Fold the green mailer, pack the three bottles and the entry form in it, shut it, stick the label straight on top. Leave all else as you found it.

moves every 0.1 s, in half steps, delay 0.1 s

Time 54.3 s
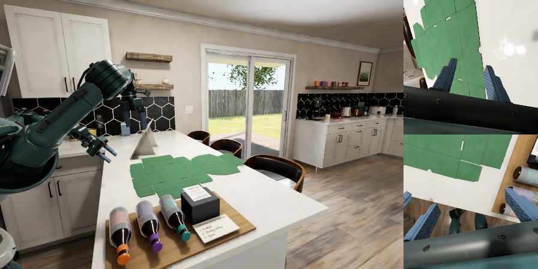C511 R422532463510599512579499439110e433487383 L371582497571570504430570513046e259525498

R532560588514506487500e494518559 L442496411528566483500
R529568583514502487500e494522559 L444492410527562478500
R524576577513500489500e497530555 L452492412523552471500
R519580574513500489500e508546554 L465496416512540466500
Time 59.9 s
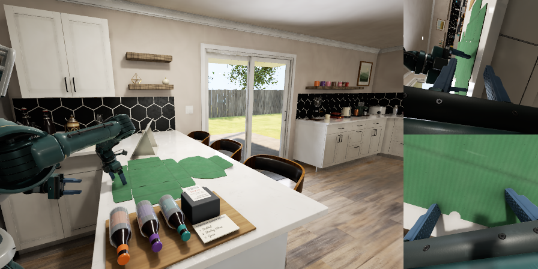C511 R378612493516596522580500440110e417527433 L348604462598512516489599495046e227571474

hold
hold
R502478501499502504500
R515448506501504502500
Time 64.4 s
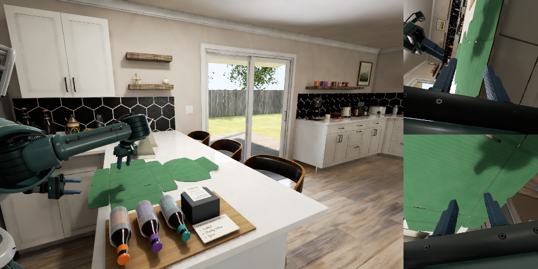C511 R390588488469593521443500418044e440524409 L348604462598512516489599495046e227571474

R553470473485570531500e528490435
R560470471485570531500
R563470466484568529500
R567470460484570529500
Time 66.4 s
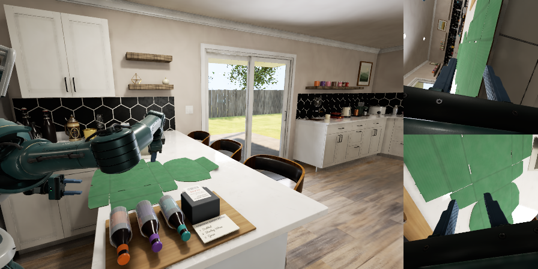C511 R439562452475582552465443574044e450526348 L349606462598509516491600496046e228573473

L544540506506502487500
L556524507
L559508510
L540500507
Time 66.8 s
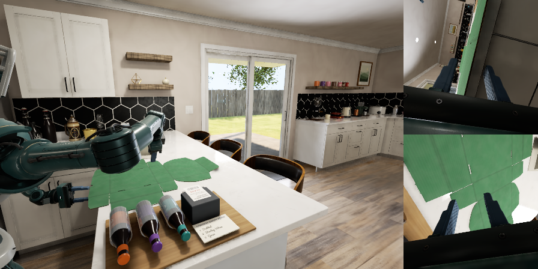C511 R439562452475582552464443574044e450526348 L358614463599500515500600500046e238583474

L514500502
hold
L498500499500498500460
L498500499500500500460
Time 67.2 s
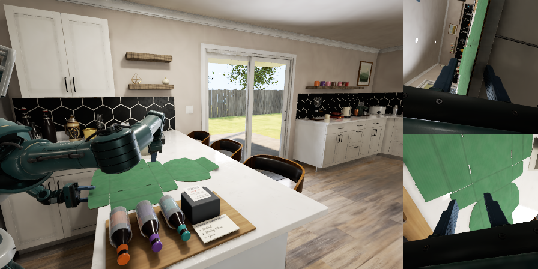C511 R439562452475582552464443574044e450526348 L363614464599500516500600500046e242586474

L500500500500500500460
hold
hold
hold
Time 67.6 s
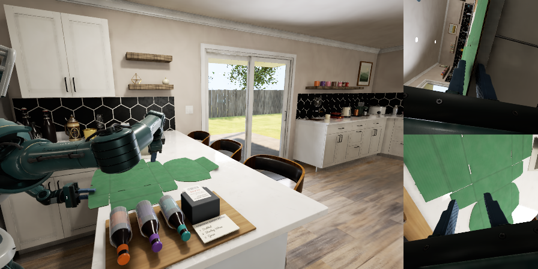C511 R439562452475582552464443574044e450526348 L363614464599500516500600500014e242586474

hold
hold
hold
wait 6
Le487516473
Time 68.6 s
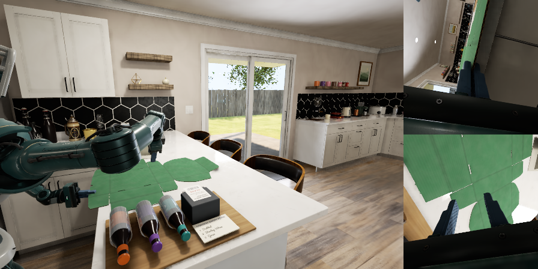C511 R439562452475582552464443574044e450526348 L363614464599500516500600501003e242586474

Le478528452
Le478532446
L500498500e482532445
Le484532444
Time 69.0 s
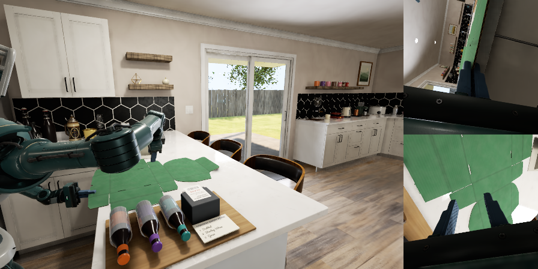C511 R439562452475582552464443574044e450526348 L363614464599500515500600501003e239590466

Le488530445
Le492526448
Le495524451
Le496520453
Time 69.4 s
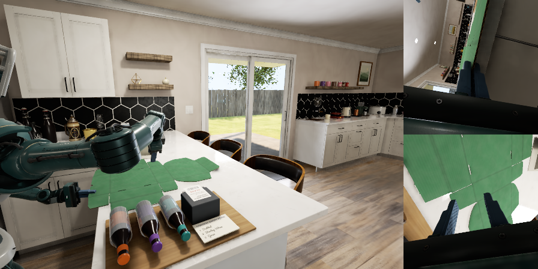C511 R439562452475582552464443574044e450526348 L363614464599500515499600500003e236596456

Le499518458
Le499514465
R500500500 Le500514469
Le500512471
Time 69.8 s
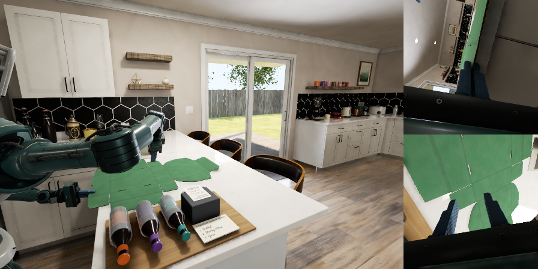C511 R439562452475582552464443574044e450526348 L363614464599500515499600500003e236599448

Le501510473
Le503508476
hold
Le501508480
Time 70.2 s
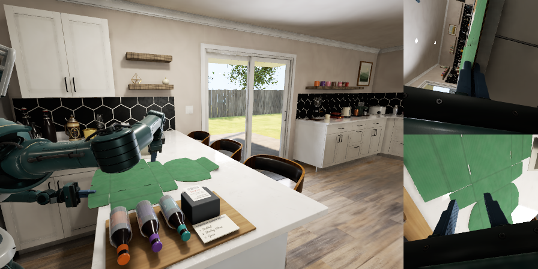C511 R440562452475582552464443574044e450526348 L363614464599500515500600500003e236600444

L499500502
Le502510478
hold
Le502508478
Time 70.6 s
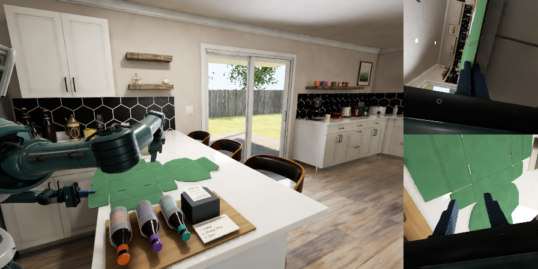C511 R439562452475582552464443574044e450526348 L363614464599500515500600500003e236601442

hold
hold
L497478497490498522500e487480538
L493456494480498544500e483450599
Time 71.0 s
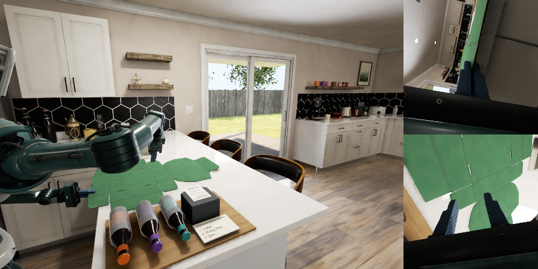C511 R440562452475582552464443574044e450526348 L363614464599502515498600500003e236602440

L489450493472498555500e501434637
L492462492472502557500e529438635
L494470492471504558500e556452619
L496474493471504560500e581462603
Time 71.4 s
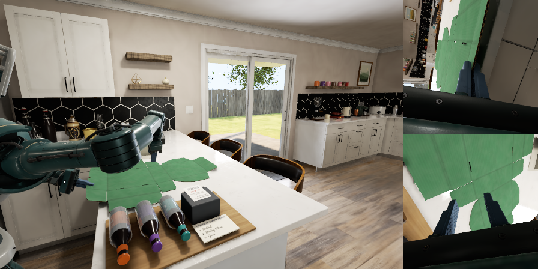C511 R439562452475582552464443574044e450526348 L362604463590540514463591482003e237592462

L500478494471502560500e602468590
L504480495471502560500
L505484497471502560500
L504486499471502558500
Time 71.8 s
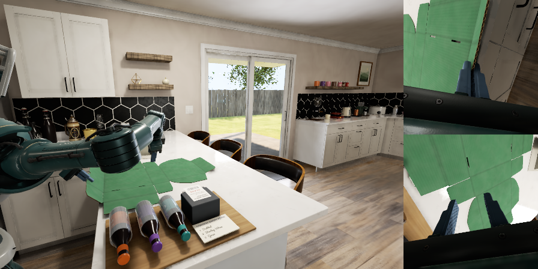C511 R439562452475582552464443574044e450526348 L362599463566575502430563466003e255585481

L501488502473502559500e604450543
L499490502473502559500e597450533
L498492501473502559500e589454523
L498496501473502559500e583442521
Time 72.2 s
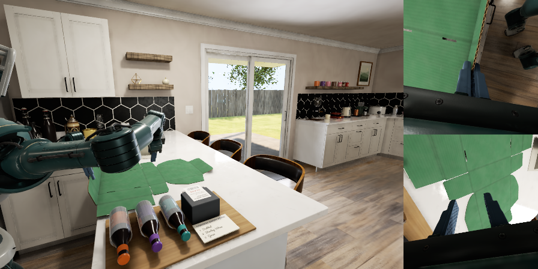C511 R439562452475582552464443574044e450526348 L362596463531594484412522458003e277576490

L499500502473502559500e575426521
L499502502476502558500e572420516
L499508502476502558500e573426506
L498512501476502558500e576436494
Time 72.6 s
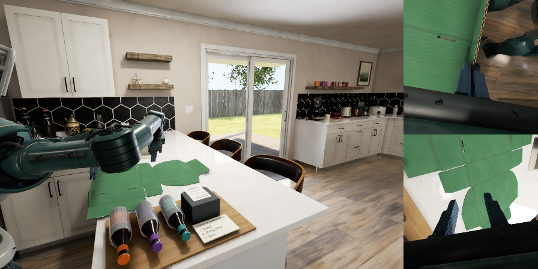C511 R440562452475582552464443574044e450526348 L362596463491594466411477460003e293562495

L498514501476500558500e580448483
L498516501476500556500e583462471
L501516502481500547500e576480465
L505512504486500536500e564494464
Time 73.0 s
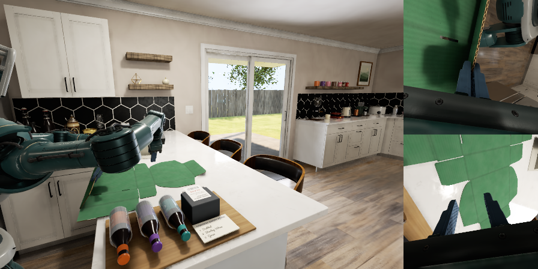C511 R440562452475582552464443574044e450526348 L362599464456575451428438469003e309551492

L506512502487500532500e565492460
L506512502488500528500e562478457
L506506502e541480472
L503502503498500506500e518492486
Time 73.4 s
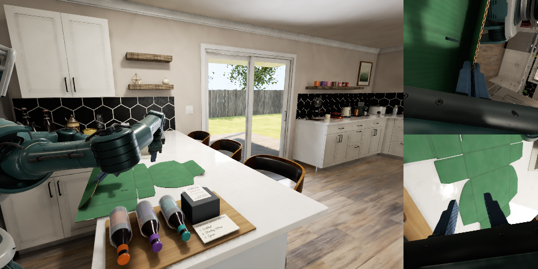C511 R439562452475582552464443574044e450526348 L364601464443560444442422475003e323548484

hold
hold
L498500499
hold
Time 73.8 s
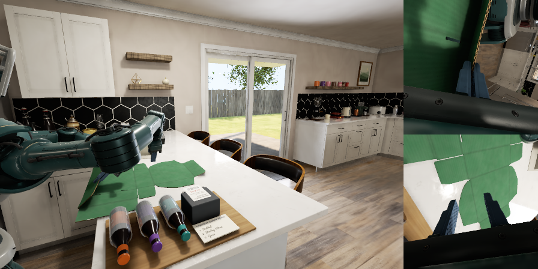C511 R439562452475582552464443574044e450526348 L364601465443560445442422475003e325546482

hold
hold
hold
hold
